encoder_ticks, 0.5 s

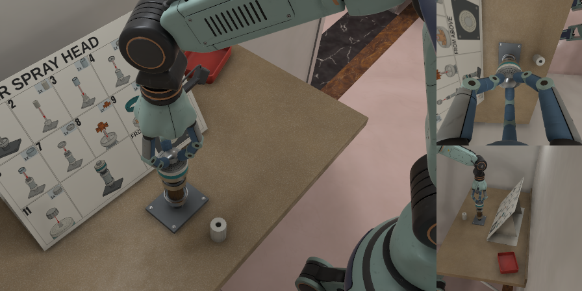R joints -16 4 106 -3 60 -125, 396 108 173, 0 0 -100, -78 62 0, 19, tips 0 -18 146, 17 7 146, -14 9 145. Torso joints 214. Base. Camera 105 475 790, 29 -54 -79, -88 -48 0
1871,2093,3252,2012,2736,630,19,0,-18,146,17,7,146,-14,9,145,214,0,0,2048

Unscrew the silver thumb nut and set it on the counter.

1871,2094,3251,2013,2737,110,4,0,-6,141,2,-1,138,-1,3,138,214,0,0,2048
